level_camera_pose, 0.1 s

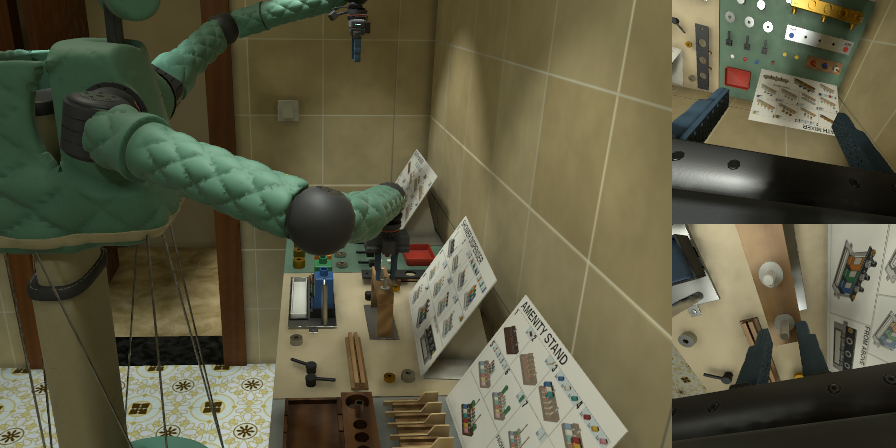R 136 664 1386, 0 100 0, 100 0 4, 27. L 70 171 2070, 0 100 0, -4 0 100, 110. Base. Camera 835, 0 35 94, 100 -1 0
R534666597500600500600500504027 L517543768500600500496500600110 B500500500

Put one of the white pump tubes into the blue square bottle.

R534671597500600500600500504000
